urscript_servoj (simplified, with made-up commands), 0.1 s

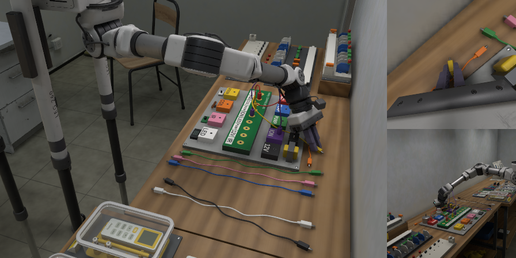R joints 25 97 -116 86 -117 68 104, 889 70 13, 47 -29 -83, -52 -86 0, 11. Torso joints 642. Base. Camera 799 -908 677, -25 80 -55, 95 30 0
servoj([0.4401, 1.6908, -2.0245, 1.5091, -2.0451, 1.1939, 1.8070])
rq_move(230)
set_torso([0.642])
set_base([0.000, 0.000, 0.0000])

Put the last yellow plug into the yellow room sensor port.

servoj([0.4443, 1.6988, -2.0192, 1.5140, -2.0356, 1.1992, 1.8008])
rq_move(255)
set_base([0.000, 0.000, -0.0001])
